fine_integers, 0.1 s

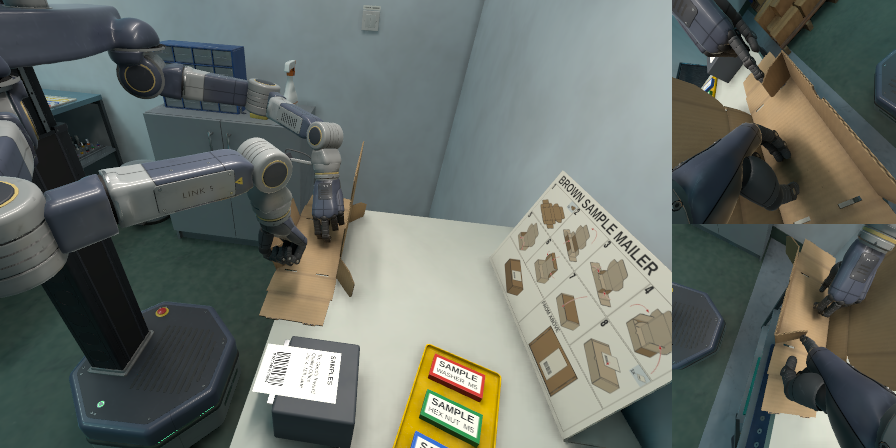R 480 -183 871, -18 -41 -89, 36 82 -45, 0, tips 31 83 87, 23 149 89, 5 40 64, -10 38 59, -21 38 54. L 571 54 821, 15 23 -96, -2 97 23, 34, tips 15 -21 125, 23 -68 123, 6 -73 125, -10 -40 66, -22 -39 60. Base. Camera 625 -649 1319, -3 83 -56, 99 8 6
47995,-18271,87050,-6036,-29058,6914,0,3116,8305,8746,2272,14919,8907,529,4008,6392,-967,3754,5886,-2115,3769,5441,57113,5414,82121,6,29678,3545,3440,1461,-2098,12466,2326,-6821,12307,626,-7256,12510,-976,-4005,6638,-2166,-3918,5974,0,0,0

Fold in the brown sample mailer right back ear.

49818,-22324,86878,-6538,-29143,6193,0,3164,8329,8767,2668,14366,9628,531,4010,6383,-976,3757,5877,-2131,3768,5440,57069,5878,79894,14,29681,4090,5255,1460,-2119,12384,2605,-10128,12411,677,-7549,12655,-976,-4005,6645,-2149,-3920,5984,-5,0,2
